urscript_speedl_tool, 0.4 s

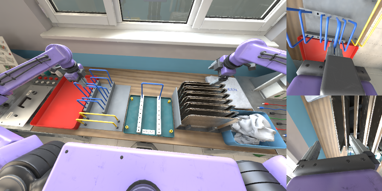R 410 416 400, 3 95 31, -9 31 -95, 94. L -364 468 375, 0 100 0, -9 0 -100, 8. Base. Head 5 58. Camera 1531, 0 85 53, 100 0 0

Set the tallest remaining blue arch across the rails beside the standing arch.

speedl(in_tool([0.000, 0.000, 0.000, 0.00, 0.00, 0.00]), a=5) # right
rq_move(0) # right
speedl(in_tool([0.130, -0.007, -0.057, 0.00, 0.00, 0.00]), a=5) # left
rq_move(255) # left
set_base([0.000, 0.000, 0.000])
set_head([0.00, 0.00])
